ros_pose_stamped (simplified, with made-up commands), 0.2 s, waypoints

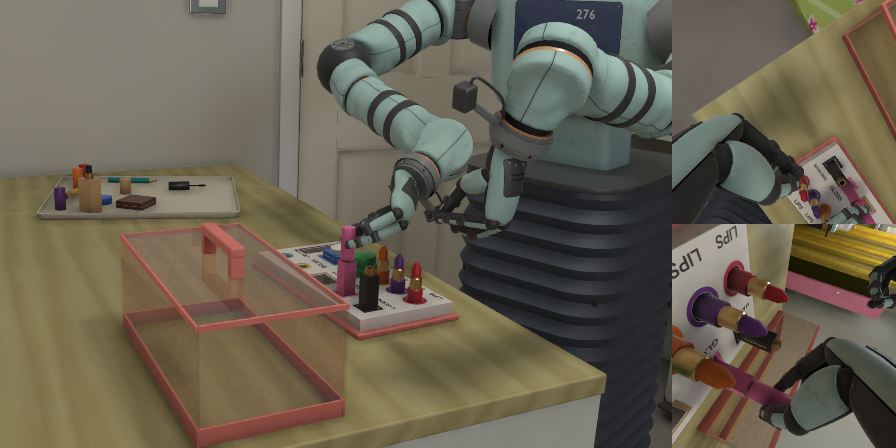R 605 -14 897, 68 -54 -50, 62 78 1, 6, tips 14 26 104, 13 53 106, 5 36 58. L 634 147 965, -9 -87 -48, -4 -48 88, 0, tips 10 -34 103, 18 -39 104, 3 -42 105. Base. Camera 1363 624 1195, -72 -64 -27, -67 74 4
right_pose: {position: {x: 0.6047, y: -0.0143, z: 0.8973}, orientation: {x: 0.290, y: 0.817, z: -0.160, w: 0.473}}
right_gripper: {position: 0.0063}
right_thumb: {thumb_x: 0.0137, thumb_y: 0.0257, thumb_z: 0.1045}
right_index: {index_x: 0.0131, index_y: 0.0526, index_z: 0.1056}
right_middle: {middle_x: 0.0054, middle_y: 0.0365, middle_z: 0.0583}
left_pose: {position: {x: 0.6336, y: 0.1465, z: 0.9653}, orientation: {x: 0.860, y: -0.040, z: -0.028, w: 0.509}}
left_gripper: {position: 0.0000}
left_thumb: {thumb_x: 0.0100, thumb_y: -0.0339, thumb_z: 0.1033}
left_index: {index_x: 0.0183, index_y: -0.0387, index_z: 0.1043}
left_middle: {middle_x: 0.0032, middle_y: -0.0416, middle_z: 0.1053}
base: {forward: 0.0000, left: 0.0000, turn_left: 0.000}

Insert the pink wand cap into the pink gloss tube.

right_pose: {position: {x: 0.6037, y: -0.0136, z: 0.8985}, orientation: {x: 0.290, y: 0.817, z: -0.160, w: 0.473}}
right_gripper: {position: 0.0074}
right_thumb: {thumb_x: 0.0137, thumb_y: 0.0247, thumb_z: 0.1045}
right_index: {index_x: 0.0131, index_y: 0.0536, index_z: 0.1057}
right_middle: {middle_x: 0.0053, middle_y: 0.0364, middle_z: 0.0590}
left_pose: {position: {x: 0.6335, y: 0.1468, z: 0.9652}, orientation: {x: 0.860, y: -0.040, z: -0.028, w: 0.508}}
left_thumb: {thumb_x: 0.0112, thumb_y: -0.0369, thumb_z: 0.1028}
left_index: {index_x: 0.0187, index_y: -0.0404, index_z: 0.1041}
left_middle: {middle_x: 0.0034, middle_y: -0.0408, middle_z: 0.1044}
base: {forward: 0.0000, left: 0.0001, turn_left: 0.001}
